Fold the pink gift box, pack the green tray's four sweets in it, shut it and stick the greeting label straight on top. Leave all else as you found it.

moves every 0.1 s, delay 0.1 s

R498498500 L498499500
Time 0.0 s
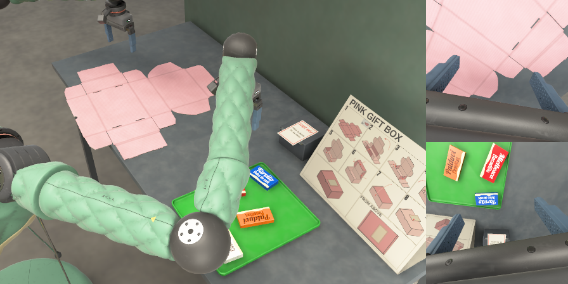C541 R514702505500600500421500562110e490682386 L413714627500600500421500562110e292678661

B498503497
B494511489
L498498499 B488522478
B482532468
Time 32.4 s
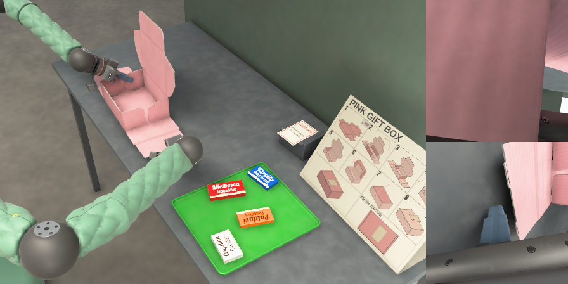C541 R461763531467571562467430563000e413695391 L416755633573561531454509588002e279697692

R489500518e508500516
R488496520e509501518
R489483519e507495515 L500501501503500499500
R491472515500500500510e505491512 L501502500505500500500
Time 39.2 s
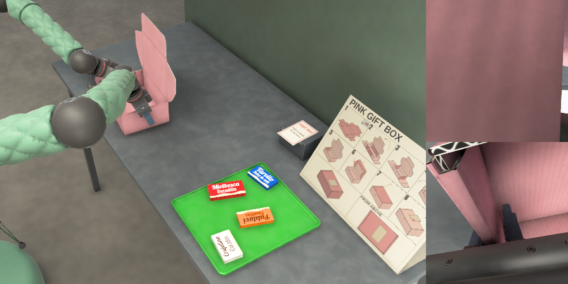C541 R440760576526595514453500588020e422660450 L416755633570561537453501588002e282695691

R497487498497500506481 L500502499502501499524
hold
R499497499
hold
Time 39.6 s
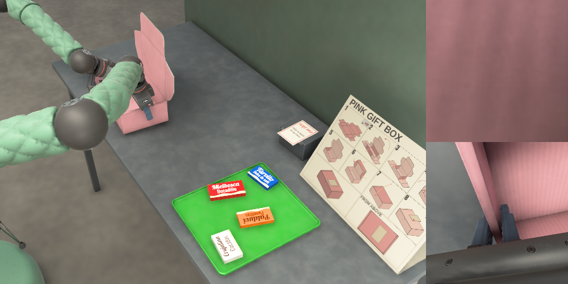C541 R439756576518598509453500588009e422661451 L416755632571561536454501589027e282695691

L498499499
L487490493
L474478486e493492501
L466470482e487488503
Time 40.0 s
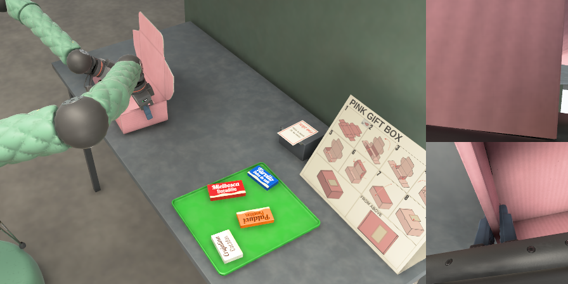C541 R439756576518598509453501588009e422661451 L413753631571560536454500589026e281695691

R499499498501500500500 L465470485499500500500e483488504
R500500499 L469481508489504505500e457495511
L474490535478507510500e433499515
R499501500 L476495550471509513474e427508513
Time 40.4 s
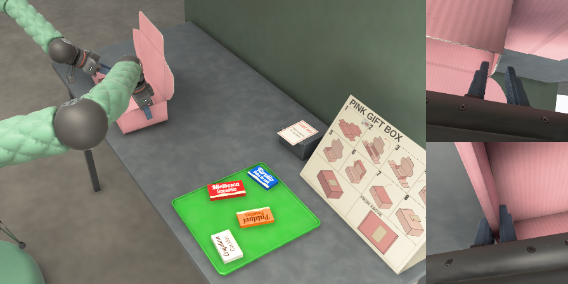C541 R439756576518598510453500588009e422661450 L400744630569566528457507590026e270690694

L478494549471509512500e438520509
L479494548471510511500e452535505
L480498547472510511500e465537503
L482504546472510512500e480528502
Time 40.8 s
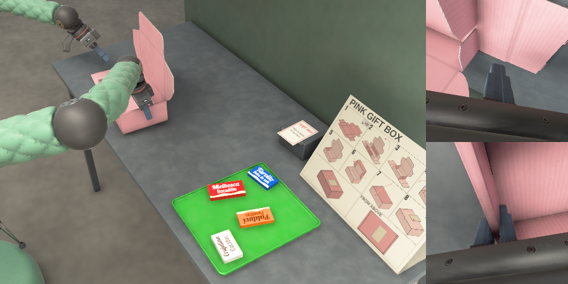C541 R439756576518598509453500588009e422661450 L391742650558581489465536586000e242697698

L484512547470510513500
R500500499 L490529543467511513500
R500499499 L495537536468511512500
L499526520480507507500
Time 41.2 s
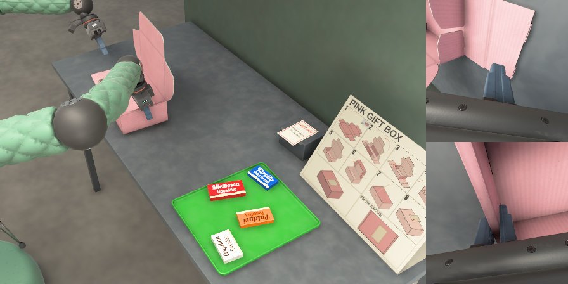C541 R439756576518598509453500588009e422661450 L386750670539576447467565569000e236707698

hold
L499497497
hold
hold
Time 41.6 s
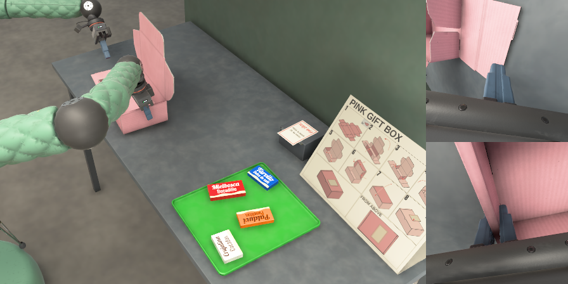C541 R439756576518598510453500588009e422661450 L385755673533570437467571562000e240712698

hold
R501500499 L501499499500500501500
R501499497 L501498498
hold
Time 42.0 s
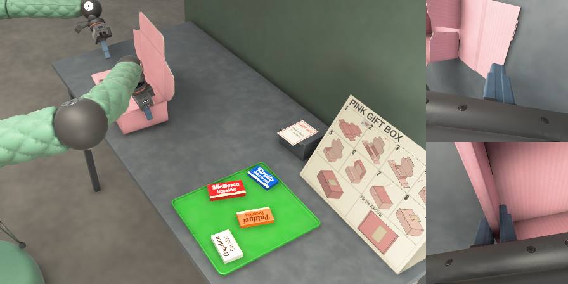C541 R439756576518598509453500588009e422662450 L386755673533570437467571562000e241712698

hold
hold
hold
R500499498503500501500 L496507501
R501499497506500503500 L494515502
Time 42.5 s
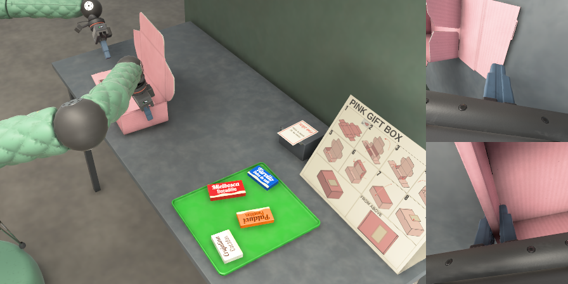C541 R439756575518598509453500588009e422662449 L386755673533571437467571562000e241712698

R501498496507500504500 L496519500
R501498497507500503500 L500516495e508506499
R500499497505500502500 L504510490e511504499
L507504485e515501500
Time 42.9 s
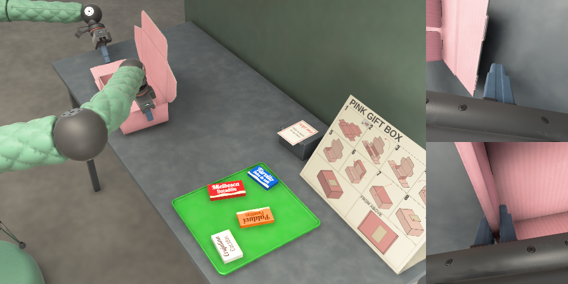C541 R440756574514597517453491588009e423665444 L385762673533570437467571562000e240714698

Re501507505 L509502481e517504500
R500498500500500500500 L511497479
R499496501498500499500 L509483480
R498500500495500497500 L507473484501500500510
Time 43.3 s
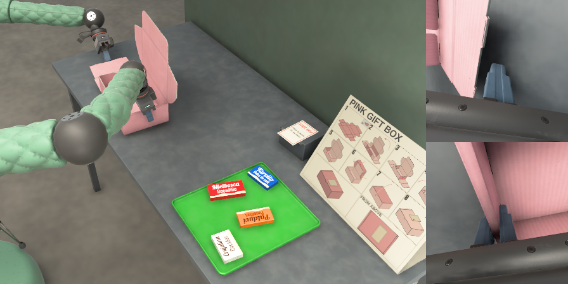C541 R440756575514597519453490588009e423665443 L388763666533570437467571562000e243714698

R497498502494500496500 L506467487
R497497502495500497500 L506469486501499499535
R498498501 L507472485e514493499
Re502504509 L509472482500500500529e517492500
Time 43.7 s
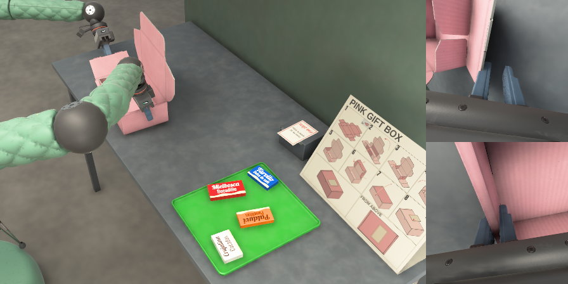C541 R439756575518598511453499588009e422662449 L391753661533571438467570563031e246711698

R500498499500500500500 L512474476e520492499
L514479471500500500517
L517481468
L518485463
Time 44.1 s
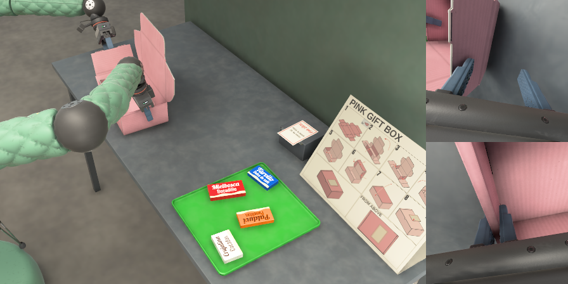C541 R440757575518598510453499588009e422662449 L396743652534571438467570563072e251707698

L520491458e535499495
L522495457e537498494
R499498499501500500500 L521502458498500499500e533503494
L518507464497500498500
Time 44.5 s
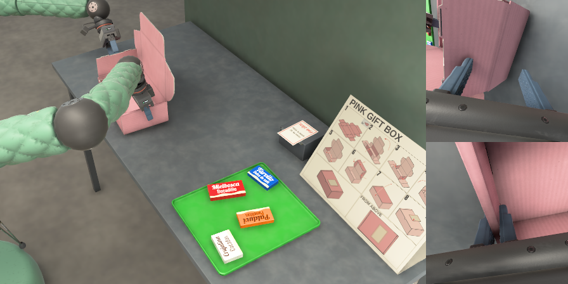C541 R440756575518598509453500588009e422661450 L404739637534571438467571562073e262705696

L512510474503500502500
L507510484511500506500
L504509490516500508500
L502511494518500509496
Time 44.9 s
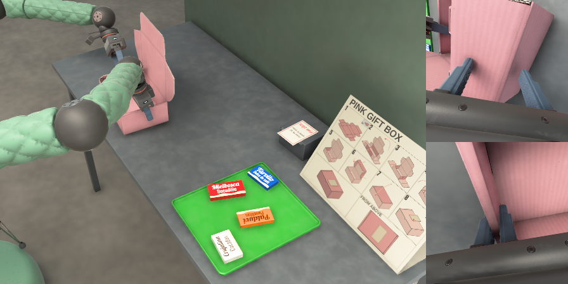C541 R440757575518598509453500588009e422661450 L410744626531576443464565567072e273703694

L501510496518500508500e529481491
L501510498518500506491e526479491
L501511500519499504500e524481491
L500512501519499502490
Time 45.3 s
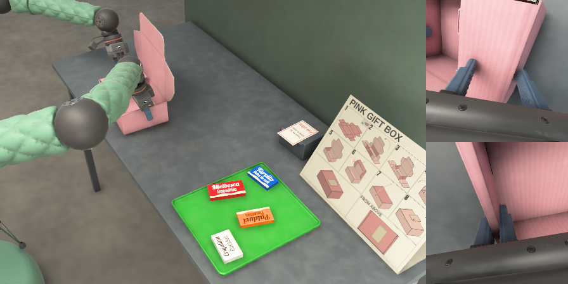C541 R439757575519598509453501588009e422661450 L411748624523590463459543580064e281694691

L500512502519499499500
L501513503519498497492
L500514504519497497500
L500514504518497498493
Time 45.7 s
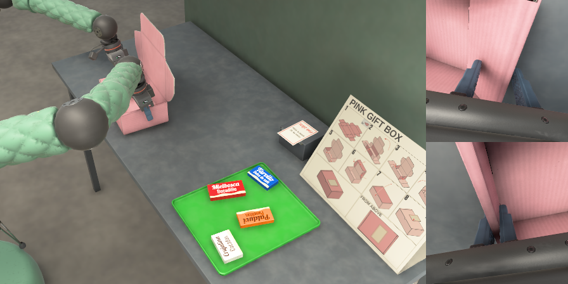C541 R439756575518598508453501589009e422661450 L411753626525596489457521588046e286689689

L499512505518497499500
L500511505519496499494
L498508506518495499500e522490489
L497507507517495498486
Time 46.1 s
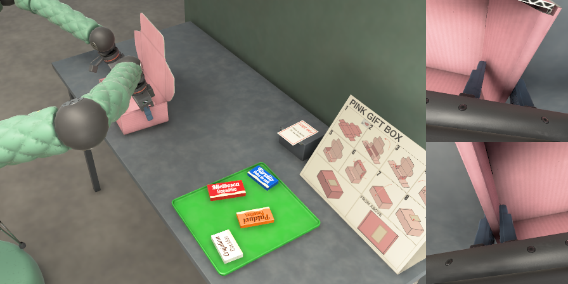C541 R440757575518598509453501588009e422661450 L411758628527596512453502588034e290686687

L497502507513497496500
L497502507510498496490
L497503506504499496490
L498503505498501496490
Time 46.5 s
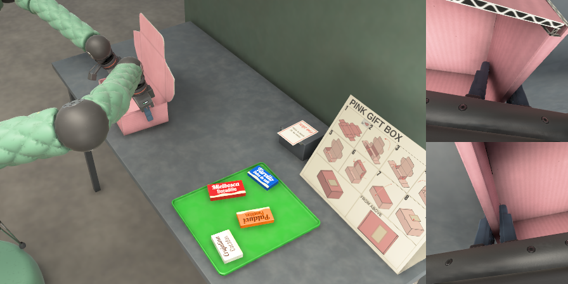C541 R440757575518598509453500588009e422661450 L411759630531591527450491586024e292683686

L498503504494503495490
L498502503493504495479
L498501503497502498500
L498501502501499501500
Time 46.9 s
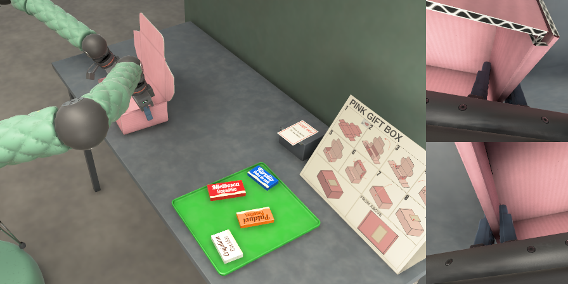C541 R439757576518598509453501588009e422661451 L410760631539590519454502589019e285686689

L499501500503499502500
hold
L499500502
hold
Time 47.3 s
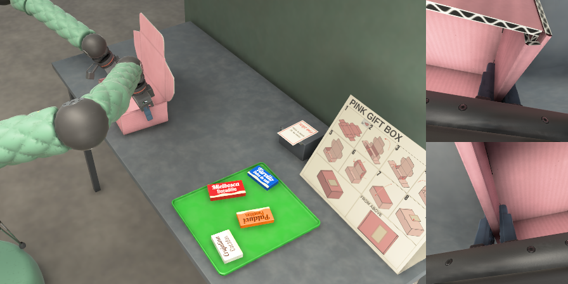C541 R439757576518598509453501588009e422661450 L410760631538590519453501588009e285687689

hold
hold
R500497498501500500504 L499506500501499501504e510502496
L500512499
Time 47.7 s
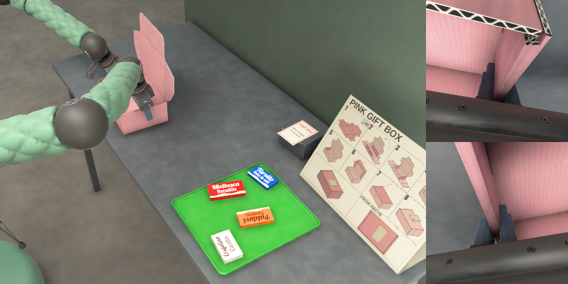C541 R439757576519598509453501588009e422661451 L410760631538590519453501588009e285686689

L500518499
L499523499501499501504
L499525500
L500525500
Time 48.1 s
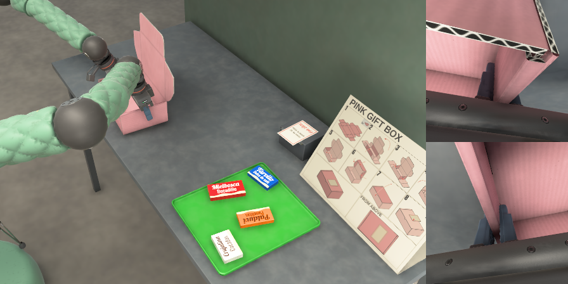C541 R439756575519598509453501588009e422661451 L410763631537591519453501588010e286687688

R501498499 L500524501
R501498499502500501521 L501523501503499498510
L501522501503499498506
hold
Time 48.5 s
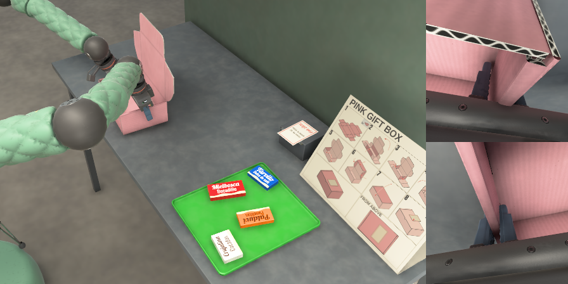C541 R439757575519598509453500588015e422662451 L410764630535592517453501588020e287688688

hold
L502520503
hold
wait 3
R499499500
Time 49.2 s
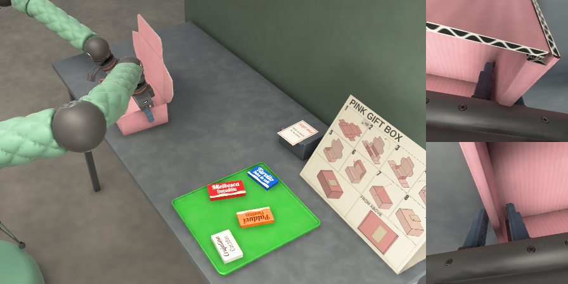C541 R439756575518598510453499588030e422662450 L410764630533593517453500588016e288688688

hold
R499499501
hold
R499499500
hold
R499498499500500500510 L502518503504500495508
L503506502
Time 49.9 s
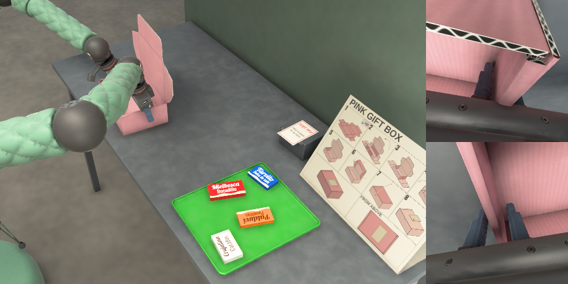C541 R439756575518598510453499588030e422662450 L410764630534593517453500588016e288688688

R500496500 L503493501502500497524e502497499
R498485499 L501481500497499506500e509491495
R496468495 L497470497492499515500e515487492
R496451485 L494465495493500513500e510486494
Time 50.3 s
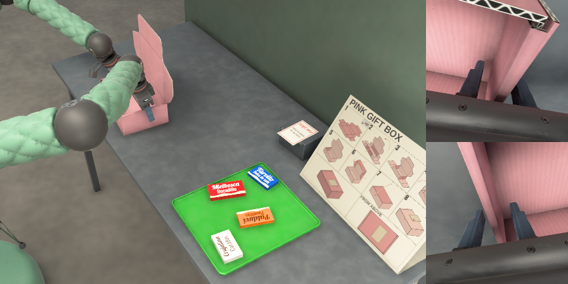C541 R439753576518598510453499588040e422661449 L411760631527595515453499588040e289686687

R499447472500500500530 L495465496e505488496
R506461455499501501500 L494462499e499487498
R516481441499503502500 L493455504500502500500
R528496436499505503500e495512450 L489454512499513498500
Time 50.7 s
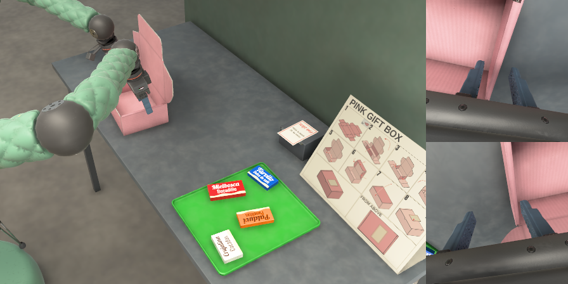C541 R441735559517598509455499589070e417654430 L407742630519598510454500589040e287677686

R538500439498506504500e496515458 L484457518498526495500
R546501448498506505500e498516471 L479460523497537492500
R552502454498506504500e500517480 L478459525497542490500
R555503458498506504500e502516488 L484459526497544490500
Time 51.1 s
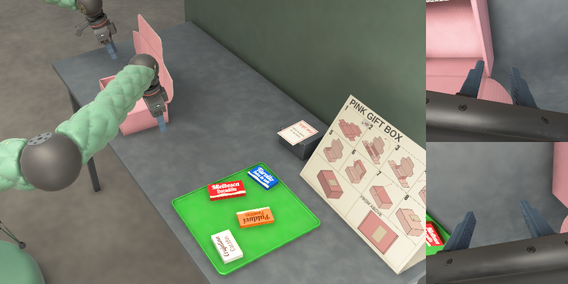C541 R460736537512599507462498593070e415659414 L400725639530595496498505600040e268678693

R555503459498506504500e503515493 L493461525497543491500
R555504459498506504500e504515497 L508464524497543491500
R554504460498506503500e505515501 L521469522498543491500
R556503458498506503500e506513505 L532472520498544490500
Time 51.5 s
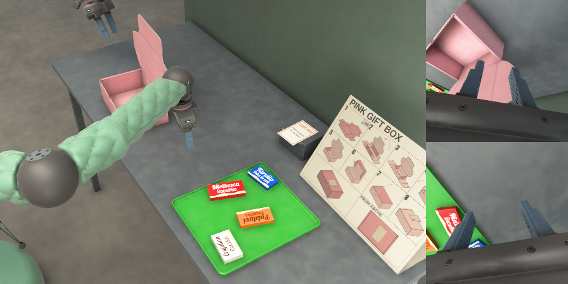C541 R482737520506600503470499595070e415664409 L403711649532591472556506583040e264682694

R556504458498506503500e507513509 L537479517497544490500
R553511458499506503500e509516512 L534491509498533493500
R546521460499506504500e510519514 L526503501499518496500
R535526465 L514504498500507498500
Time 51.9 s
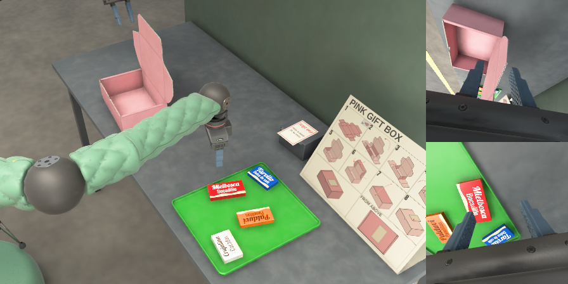C541 R502742506501600501478499597070e416668410 L415706654524587456587501550040e276684691

R520525476499502500500 L504502498
R509517487
L498498500
hold
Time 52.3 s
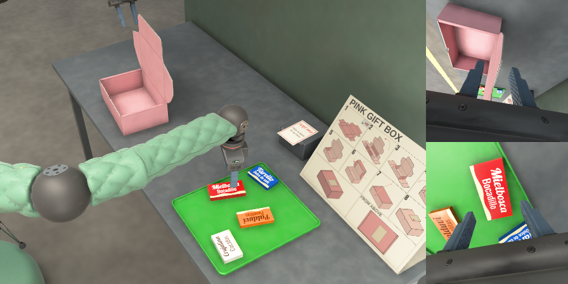C541 R510750497500600501480499598070e418674410 L418707653524586456588500547040e280685690

hold
R499499500
hold
L498499500
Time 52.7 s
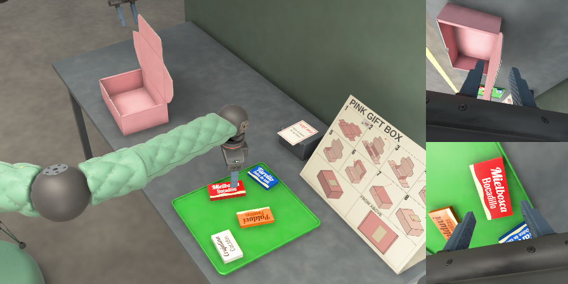C541 R510751497500600500480500598070e418674410 L418707653524586455588500547040e281685690

L496498501
hold
hold
hold
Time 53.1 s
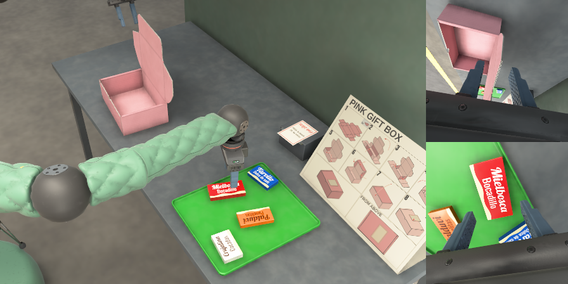C541 R510750497500600500480500598070e418674410 L417707654524586456588500547040e280685690

R499511500500499500497
R500523500
R500530499
R499528499
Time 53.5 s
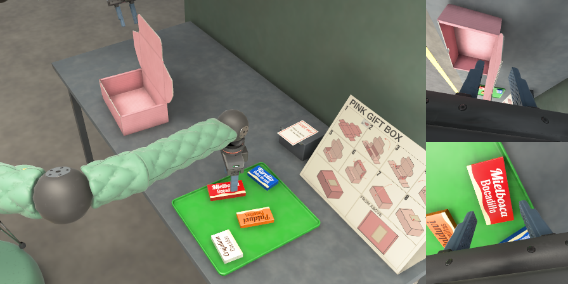C541 R511757497500600500479500598067e419676411 L417707654524586456588500547040e280685690

R498521499500500500500
R498512500500500500497
R499503501
R499499500500500500497
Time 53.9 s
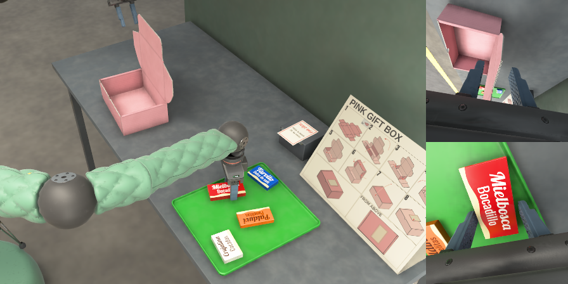C541 R511765497500600500479500598064e420680411 L417707654524586456588500547040e280685690

R499498500e504501512
R499499500500500500497
hold
R499498500500500500497
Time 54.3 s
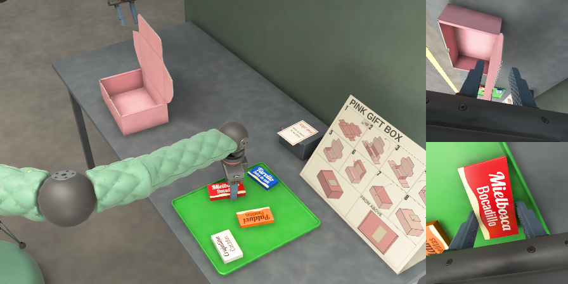C541 R511765497499600500479500598058e420680412 L417707654524586456588500547040e280685690

hold
R498497500500500500497
hold
R499496500500500500497
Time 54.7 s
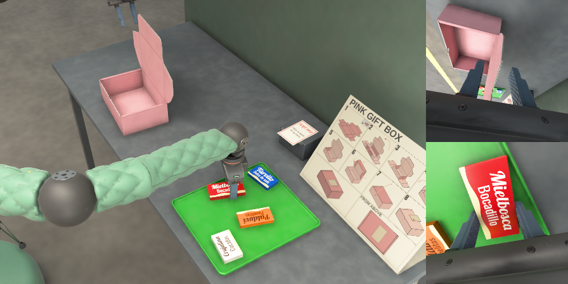C541 R511765497499600500479500598054e420680412 L417707654524586456588500547040e280685690

R499484500
R499468500
R496448502500500499497
R491438505e498480507
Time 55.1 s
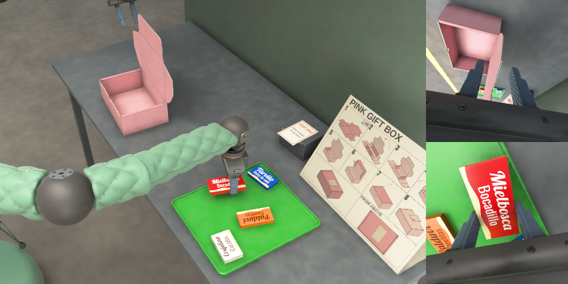C541 R511757497499600500479499598054e419678411 L417707654524586456588500547040e280685690

R476443517500498500500e497477508
R460459530500496500500e498480509
R448478540500495500500e500487510
R446490542500496500500e502492512
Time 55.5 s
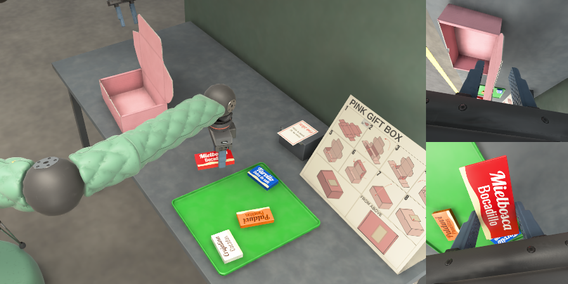C541 R499737505500600500476500597054e416668409 L417707654524586456588500547040e280685690

R442497544500496501500e504494516
R442496544500495501500e505493520
R441496544500495501500e505493522
R442497543500496500500e506494524
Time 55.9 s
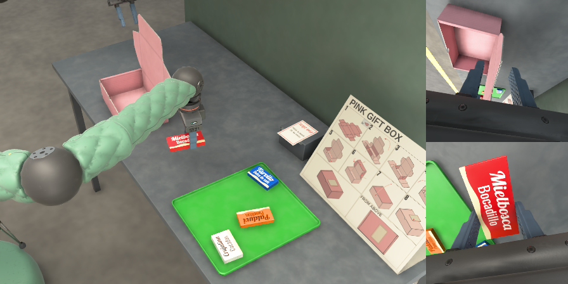C541 R477736523500600500470500595054e415663412 L417707654524586455588500547040e280685690

R442497543500496500500e506492528
R444497543500495501500e507493532
R446497547500495501500e508494539
R450498551501496501500e509495546
